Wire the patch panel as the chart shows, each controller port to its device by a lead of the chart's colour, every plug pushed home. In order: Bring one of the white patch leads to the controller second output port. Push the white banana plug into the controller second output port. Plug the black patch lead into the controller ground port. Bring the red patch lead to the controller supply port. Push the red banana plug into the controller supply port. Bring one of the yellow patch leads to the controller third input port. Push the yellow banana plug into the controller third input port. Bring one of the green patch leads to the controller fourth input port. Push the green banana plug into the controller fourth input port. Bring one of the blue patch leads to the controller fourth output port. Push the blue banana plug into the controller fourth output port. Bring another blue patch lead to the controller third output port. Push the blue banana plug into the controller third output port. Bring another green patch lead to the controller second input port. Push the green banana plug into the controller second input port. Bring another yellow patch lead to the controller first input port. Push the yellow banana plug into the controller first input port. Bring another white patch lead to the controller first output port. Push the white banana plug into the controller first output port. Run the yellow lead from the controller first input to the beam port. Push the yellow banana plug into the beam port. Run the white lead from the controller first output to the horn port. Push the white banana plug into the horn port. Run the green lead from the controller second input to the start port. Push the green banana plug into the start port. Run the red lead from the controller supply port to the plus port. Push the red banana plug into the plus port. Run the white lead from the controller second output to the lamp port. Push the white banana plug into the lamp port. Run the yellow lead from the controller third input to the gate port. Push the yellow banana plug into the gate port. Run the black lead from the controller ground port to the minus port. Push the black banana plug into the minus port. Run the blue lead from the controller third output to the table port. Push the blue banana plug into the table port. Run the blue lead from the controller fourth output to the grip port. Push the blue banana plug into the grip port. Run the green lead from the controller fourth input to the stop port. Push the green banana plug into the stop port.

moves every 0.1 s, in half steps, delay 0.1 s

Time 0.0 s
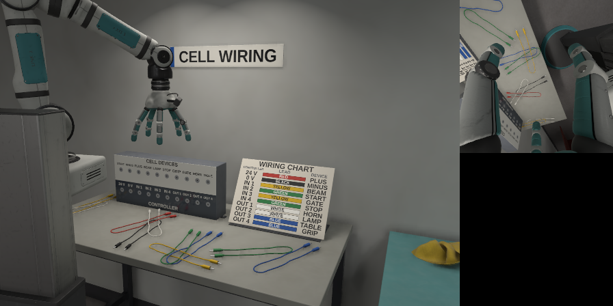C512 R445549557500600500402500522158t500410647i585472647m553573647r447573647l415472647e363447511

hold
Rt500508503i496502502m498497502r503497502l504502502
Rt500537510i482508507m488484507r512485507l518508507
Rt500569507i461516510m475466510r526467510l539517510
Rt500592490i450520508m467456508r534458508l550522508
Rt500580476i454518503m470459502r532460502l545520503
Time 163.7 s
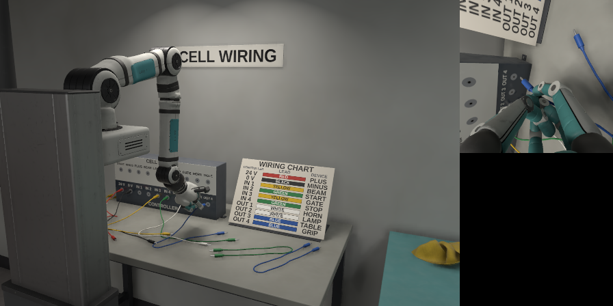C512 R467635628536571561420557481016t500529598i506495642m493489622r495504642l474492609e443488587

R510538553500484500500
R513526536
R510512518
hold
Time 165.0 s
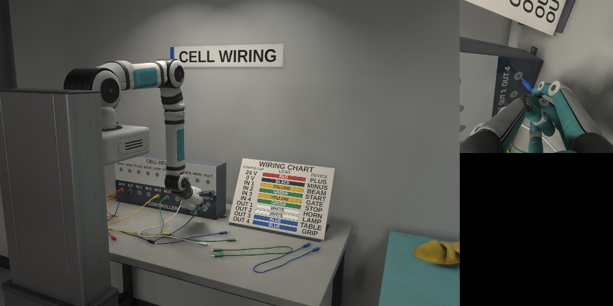C512 R470642641532566568424561477016t500528599i506495642m493489621r495504642l474492609e445499589

hold
hold
hold
hold
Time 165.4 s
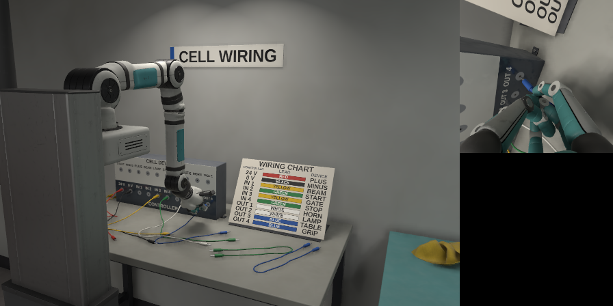C512 R470642641532566568424561477016t500529598i506495642m493489622r495504642l474492609e445499589

hold
hold
R503498503
R506498506
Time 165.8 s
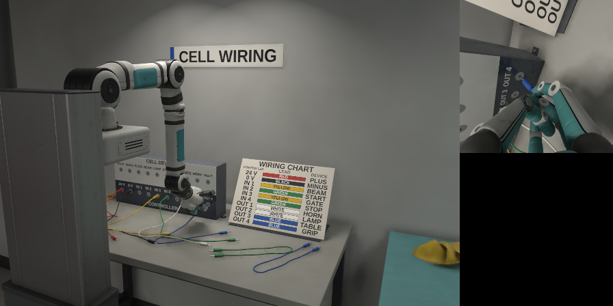C512 R470642641532566568424561477016t500528599i506495642m493489622r495504642l474492609e445499589

R504500507
R504500505
R504500505
R504502505
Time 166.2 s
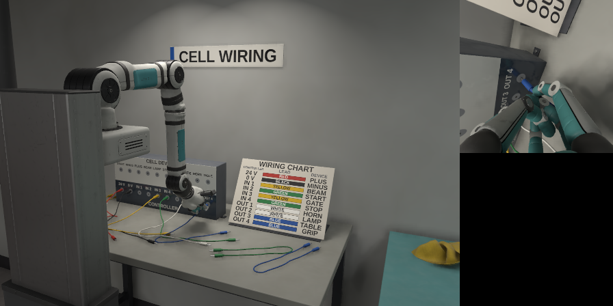C512 R471642643532566568424561477015t500529598i506495642m493489622r495504642l474492609e445500589

R505498509
R509494514
R509492516r505494495
R509492514r505493494
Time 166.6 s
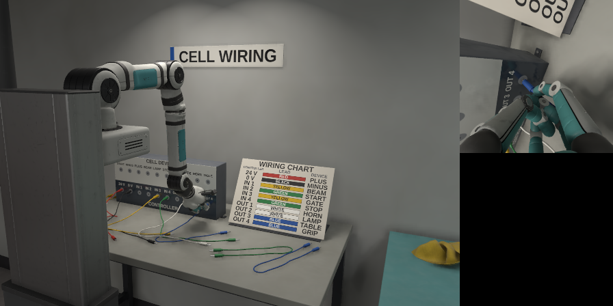C512 R472642645532566568424561477016t500528598i506497642m493489622r496505642l474492609e445500589

R509492516i492503494r505492493
R511492515i490503494r505491493
R509494516i490502493r505490493
R507498515
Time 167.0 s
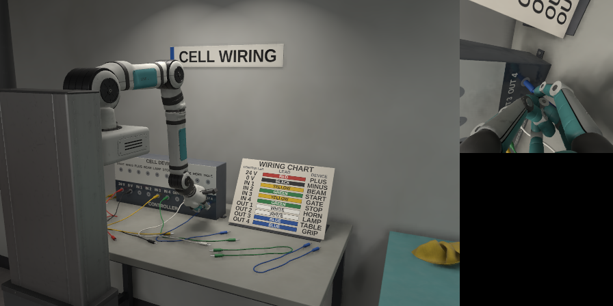C512 R473642647532566568424561477016t500529598i507498642m493489622r497506642l474492609e445500589

R506496513i489502493r505490492
R508494512
R507496510
R507496508
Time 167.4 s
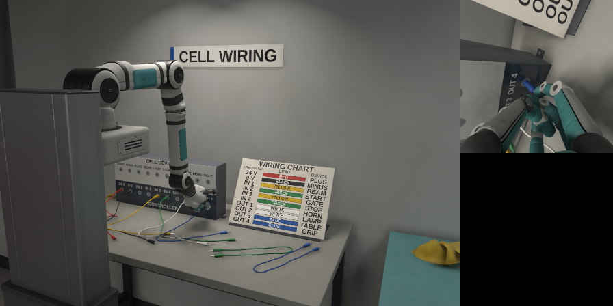C512 R473642647532567567424560477015t500529598i507498641m493489622r497506641l474492609e445500589

R502498499
R497500490
hold
Ri490504493
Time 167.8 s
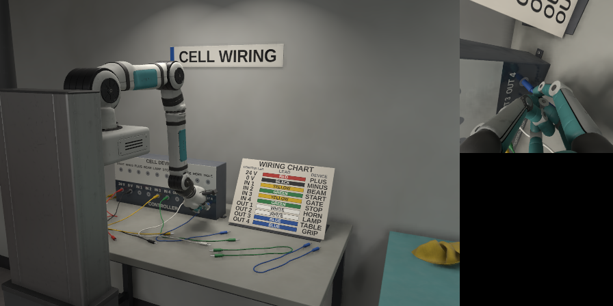C512 R472642646532566568424561477015t500528598i505496641m493489622r496503641l474492609e445500589

R499496496
Ri490504492
hold
hold
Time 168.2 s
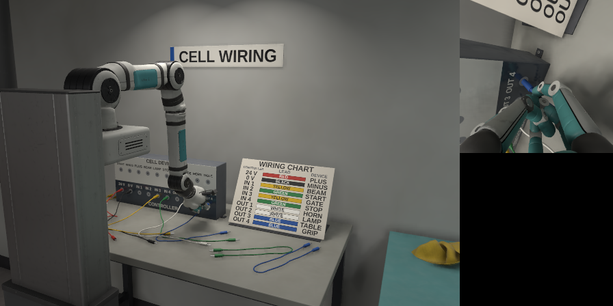C512 R472642646532566568424561477015t500529598i505495641m493489622r495503640l474492609e445500589

Ri508501505r497508505
hold
Rr497508505
Ri505500503r498504503
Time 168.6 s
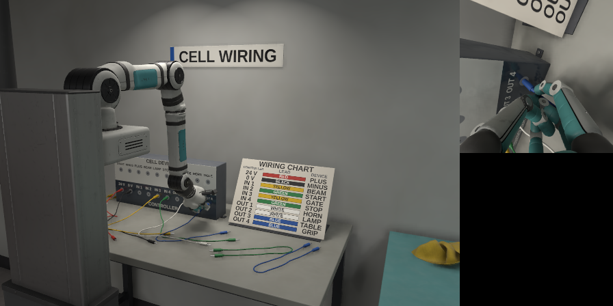C512 R472642646532566568424561477019t500528599i511496645m493489621r493509645l474492609e445500589

Rr499502502
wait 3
R501498498
hold
hold
R500480487
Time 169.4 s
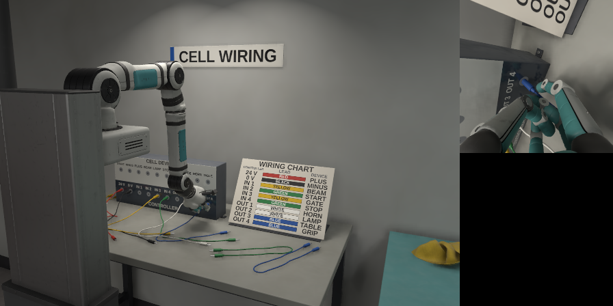C512 R472642646532566568424561477021t500528599i513496647m493489622r492511647l474492609e445500589

R504460474
R531454457500502500500
R560460442501506502500
R584472432501508502500
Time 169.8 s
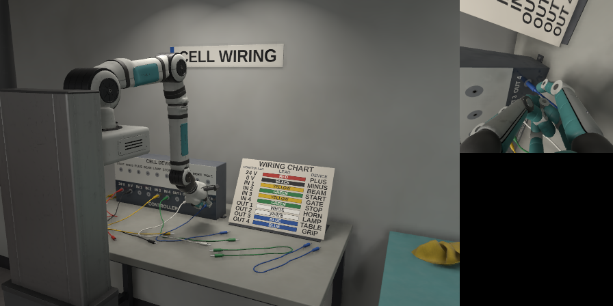C512 R476635639533566568424561478021t500529598i513496647m493489622r492511647l474492609e448494587

R593480430498510501500
R597488428498512501500
R598490430498514501500
R598494430498514501500
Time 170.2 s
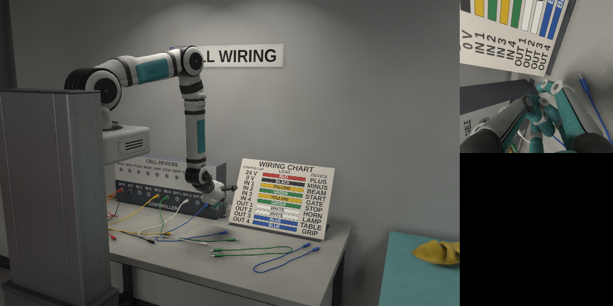C512 R497631624538567564422560484021t500528598i513496647m493489622r492511647l474492609e463489576

R598496430498514501500
R597498428499516502500
R595498429499516502500
R595502429496516501500
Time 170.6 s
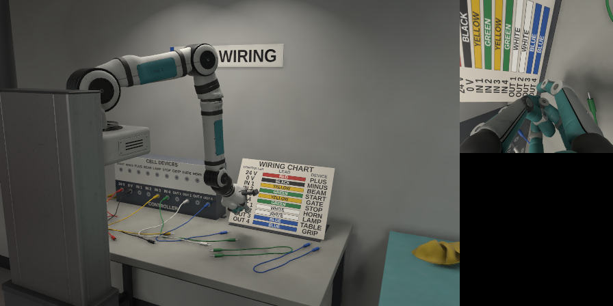C512 R521631607544568558419559493021t500529598i513496647m493489622r492511647l474492609e478488559

R596504431496516501500
R596508431498514501500
R596512431498512501500
R594522431498512501500
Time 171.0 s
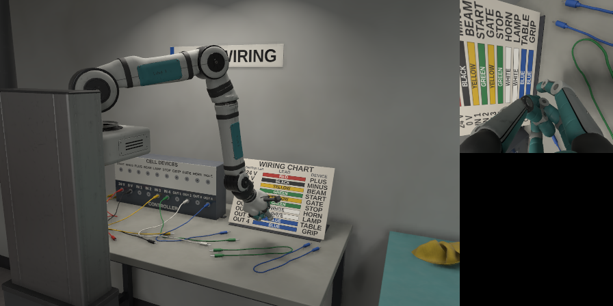C512 R540633594549569553418558499021t500529598i513496647m493489622r492511647l474492609e484490550

R589530435498512501500
R577540443498510501500
R561548454498508501500
R534550473500504500500
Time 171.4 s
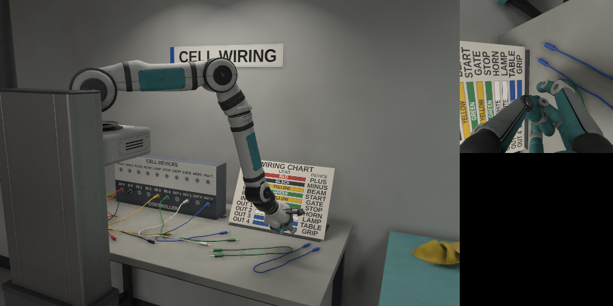C512 R559641581552571548418557505021t500528598i513496647m493489622r492511647l474492609e491500539

R511544488
R499524498
hold
hold
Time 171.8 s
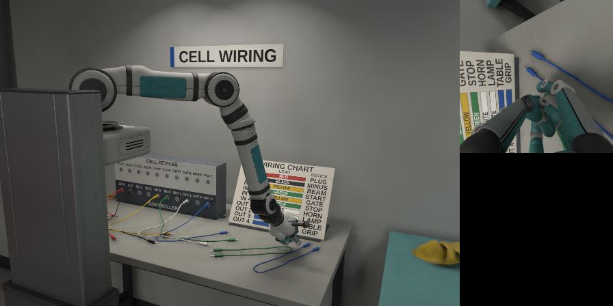C512 R562648578552570548418557506021t500529598i513496647m493489622r492511647l474492609e492510536

hold
R498498499
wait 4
R496496499
R494496500
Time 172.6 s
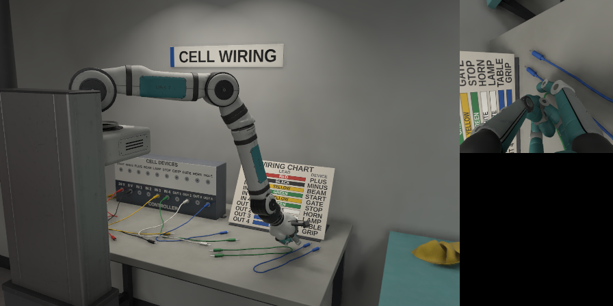C512 R562648578552571548418557506021t500529598i513496647m493489622r492511647l474492609e492510536

hold
R498498501
hold
R500500500
R510506505500502500500
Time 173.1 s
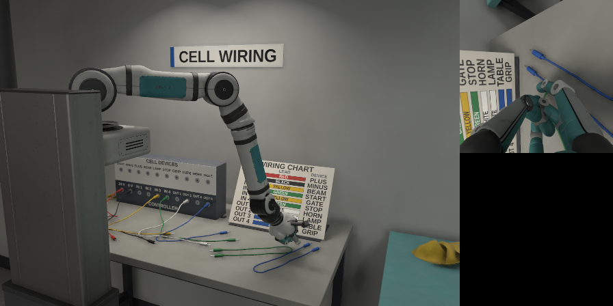C512 R561648579552571548418557506021t500528599i513496647m493489622r492511647l474492609e492510537

R522518510500504500500
R529532514498506499500
R532538515498506499500
R521530513
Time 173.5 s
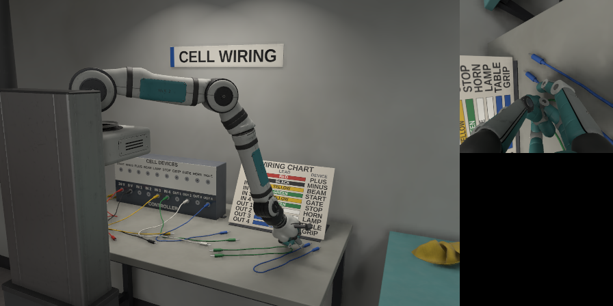C512 R567654581554571545418557508021t500529598i513496647m493489622r492511647l474492609e491519538

R507516504
R498508499r500502501
Ri504502502r501505502
Ri508503503r502508502
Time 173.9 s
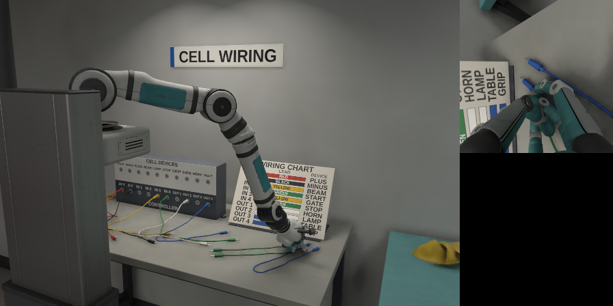C512 R569657582555571545419557509020t500528598i511494645m493489622r491508646l474492609e491522538

Ri510505504r503512503
Ri513506504r503514504
Ri514506505r502515504
hold
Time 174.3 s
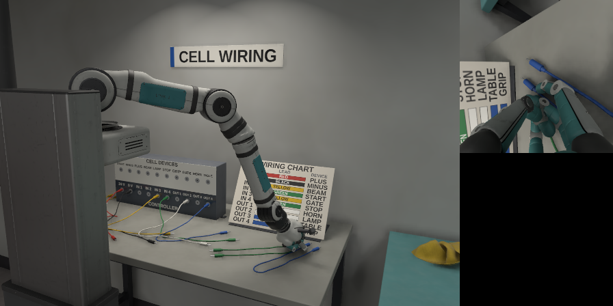C512 R570656583555570545419558509020t500529598i512496646m493489622r492511646l474492609e491522538

hold
Ri491502496r504493498
Ri487503492r507489492
hold
Ri494501496r504495495
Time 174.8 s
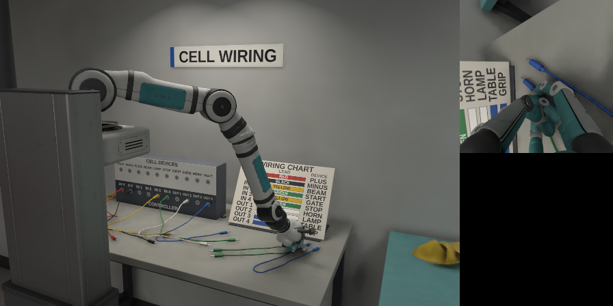C512 R569657582555571545419558509017t500528598i507497644m493489622r494506644l474492609e491523538

R498498499i496501498r503497497
Ri491503494r507493494
Rr507492493
hold
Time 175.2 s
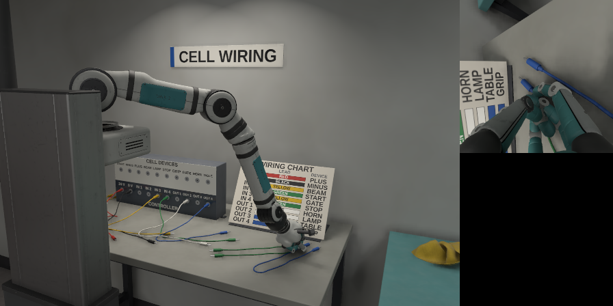C512 R569658582554571545418557508017t500529598i505497642m493489622r493504643l474492609e491523538

Rr507492493
hold
hold
R498478501
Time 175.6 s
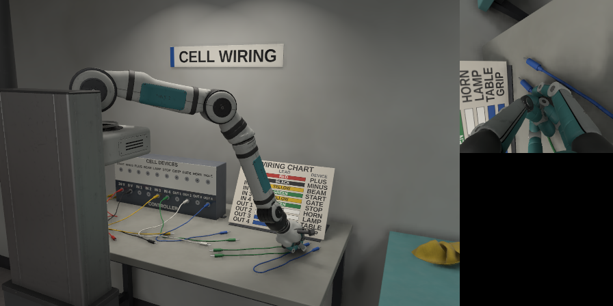C512 R569658582554571545418557508017t500528598i504496642m493489622r493504642l474492609e491523538

R498456499
R493428496501502498500
R486408494505506494500
R479386492507508489500
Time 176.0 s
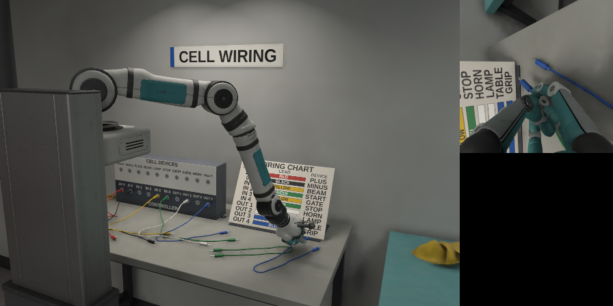C512 R569649582555570545419558509017t500528598i504495642m493489622r492503642l474492609e491514539

R472376490510510486500
R470372490512512486500
R469372488512512484500
R469372488511514482500
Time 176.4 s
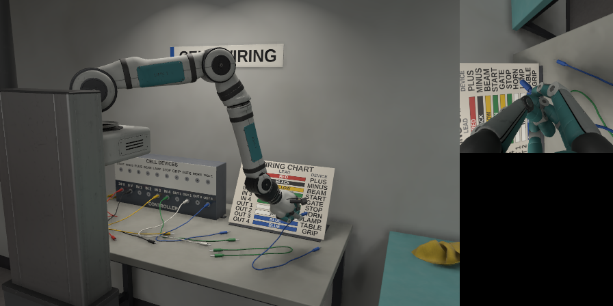C512 R563620580566560545427565521017t500529598i504495642m493489622r492503642l474492609e487484539

R469374488513514479500
R469374488513514479500
R469372488511516480500
R470370490511514480500
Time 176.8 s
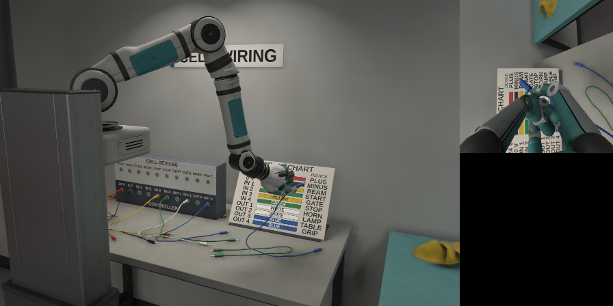C512 R558596577577548542438571532017t500528599i504495642m493489621r492503642l474492609e480469539

R470372490511514480500
R474372491509514481500
R477372492507512483500
R484380495506508486500
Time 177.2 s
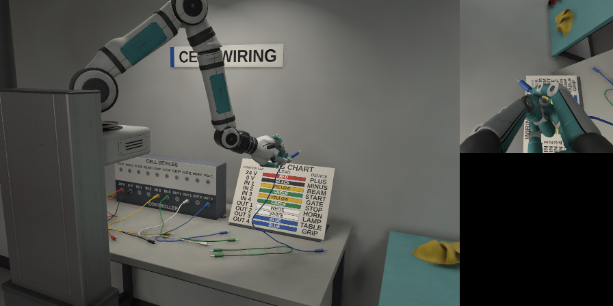C512 R552568575587534536452576543017t500529598i504495642m493489622r492503642l474492609e467450538

R489394497505506488500
R495416497
R498434499
R501438498
